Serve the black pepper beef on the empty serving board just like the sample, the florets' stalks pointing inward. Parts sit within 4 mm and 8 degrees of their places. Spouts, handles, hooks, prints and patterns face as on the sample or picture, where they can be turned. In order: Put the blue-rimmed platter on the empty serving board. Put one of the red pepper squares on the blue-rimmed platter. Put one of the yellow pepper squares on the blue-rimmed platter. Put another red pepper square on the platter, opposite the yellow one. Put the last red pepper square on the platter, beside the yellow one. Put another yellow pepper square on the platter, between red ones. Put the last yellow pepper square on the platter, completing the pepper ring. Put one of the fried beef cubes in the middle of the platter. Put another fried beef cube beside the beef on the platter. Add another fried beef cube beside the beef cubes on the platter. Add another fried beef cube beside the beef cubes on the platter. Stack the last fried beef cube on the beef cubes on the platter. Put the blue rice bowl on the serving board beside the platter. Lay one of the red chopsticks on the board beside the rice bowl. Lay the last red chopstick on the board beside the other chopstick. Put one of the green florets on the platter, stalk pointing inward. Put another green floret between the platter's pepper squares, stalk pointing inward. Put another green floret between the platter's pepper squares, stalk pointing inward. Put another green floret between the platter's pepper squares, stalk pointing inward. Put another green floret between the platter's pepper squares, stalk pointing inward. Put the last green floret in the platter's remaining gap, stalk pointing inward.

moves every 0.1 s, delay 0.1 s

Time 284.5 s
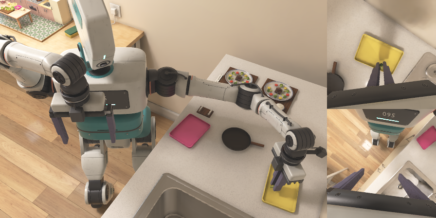C547 R445682389500600500600500502128e383631429 L597741387500600500518500402012e579699456

L508495537500487500500
L508495537500486501500
L508496538501486501500
L508497538501485501500
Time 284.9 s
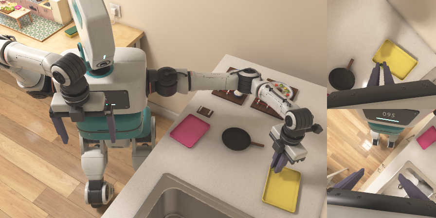C547 R445682389500600500600500502128e383631429 L601739403500600500538500408012e580694472

L508497537500485500500
L508496537500484500500
L508497537501483501500e493495532
L508497537501483501500
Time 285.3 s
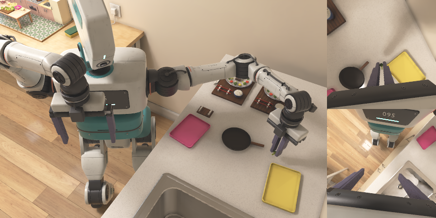C547 R445682389500600500600500502128e383631429 L605738420500600500560500420012e578690487

L508497537500483500500
L508497538500483500500e487485531
L508497538500483500500e486484529
L508497537501482500500
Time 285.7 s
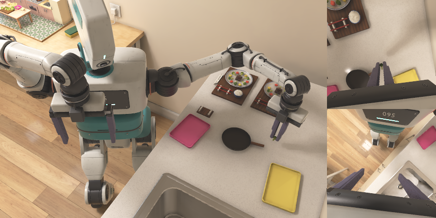C547 R445682389500600500600500502128e383631429 L609736437500600500579500439012e573685501

L508498537500482500500
L509498537500483500500
L509498538501483500500
L508498538501482500500
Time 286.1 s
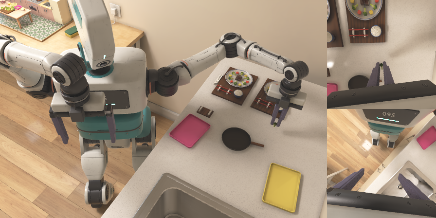C547 R445682389500600500600500502128e383631429 L612735453500600500593500462012e567683511

L508498537500482500500
L508498537500483500500
L508498537500483500500
L508498537500483500500
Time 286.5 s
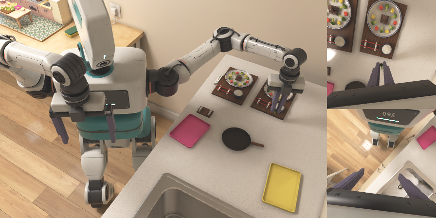C547 R445682389500600500600500502128e383631429 L616735470500600499599500489012e561682519

L509498538501484500500
L509499538501485500500
L508499538501485500500
L508499537500485500500
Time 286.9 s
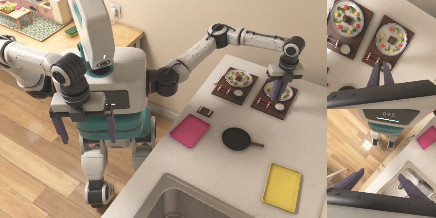C547 R445682389500600500600500502128e383631429 L620734487500600500599500513012e557681524

L508500537500486500500
L509500537501487500500
L509500538501488500500
L508501536500488500500
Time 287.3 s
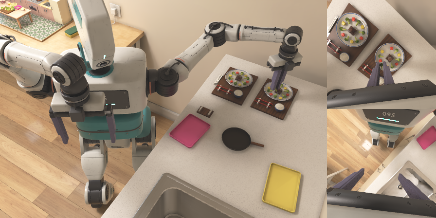C547 R445682389500600500600500502128e383631429 L624734503499600500594501533012e554681526

L507504531500489500500
L505506524501492499500
L503509513501496499500
L501510504
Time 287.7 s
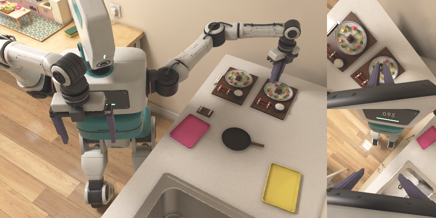C547 R445682389500600500600500502128e383631429 L626737514500600500590500545012e554682527

L500507500
hold
L500500500
hold
hold
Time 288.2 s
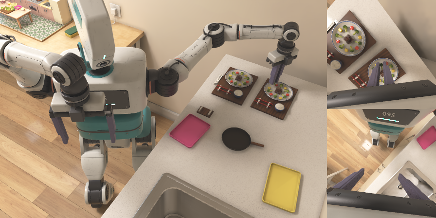C547 R445682389500600500600500502128e383631429 L626738514500600500590500545012e554683527

L500503501
L500506502500499500500
L500508501
L500508500
L499506500
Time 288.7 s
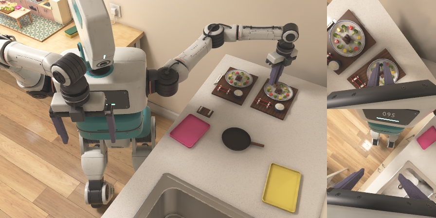C547 R445682389500600500600500502128e383631429 L626741514500600500589500545012e553685528

L500503500500500500505
L500501500
hold
hold
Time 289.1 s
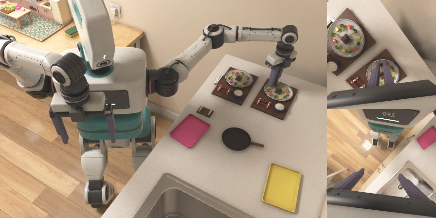C547 R445682389500600500600500502128e383631429 L626742514500600500589500545017e553685528

L500499500
L500495499
L501489497500500500540
L503482488500500500540
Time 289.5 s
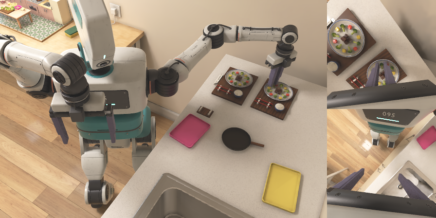C547 R445682389500600500600500502128e383631429 L626741514500600500589500545027e553684528

L505477478500500500540
L507475468500500500540
L508475461500500500540
L509477461500500500531
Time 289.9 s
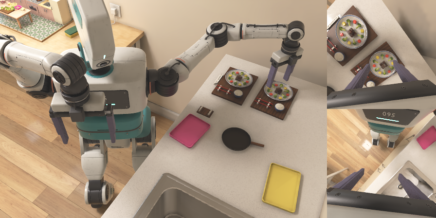C547 R445682389500600500600500502128e383631429 L629730503500600500589500545107e559679521

L508479464
L506482471
L505485478e508487483
L503488485e504485487
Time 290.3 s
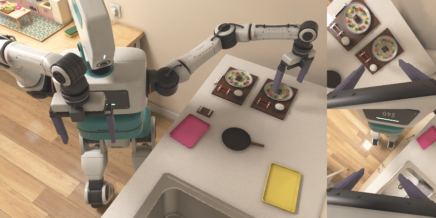C547 R445682389500600500600500502128e383631429 L632722488500600500589500545128e564674512

L502491491e502489491
L502495495
L501498498
hold
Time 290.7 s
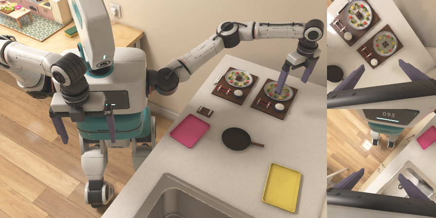C547 R445682389500600500600500502128e383631429 L633718485500600500589500545128e564671509

hold
hold
hold
hold
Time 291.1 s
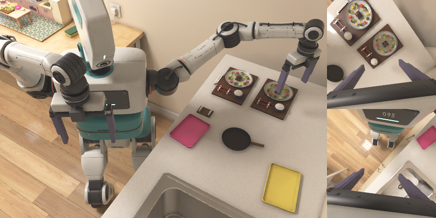C547 R445682389500600500600500502128e383631429 L633718485500600500589500545128e564671509

hold
hold
hold
hold
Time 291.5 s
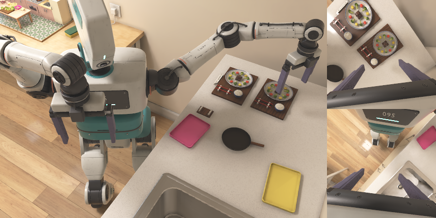C547 R445682389500600500600500502128e383631429 L633718485500600500589500545128e564671509

done
